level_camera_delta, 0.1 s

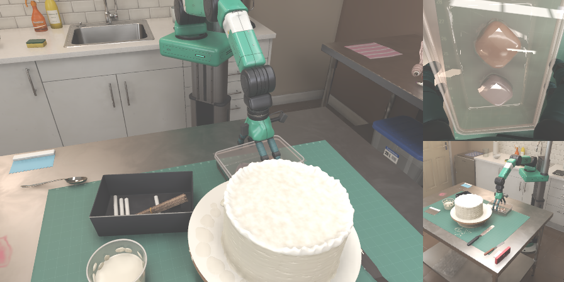R 139 590 747, 9 100 -4, 39 -7 -92, 126, tips 18 -82 141, 18 85 140, -18 86 139, -18 -83 140. Camera 638, 0 57 82, 100 0 0

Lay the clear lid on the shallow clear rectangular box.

R499504499500500500500t500511505i500482507m500485507r500513505
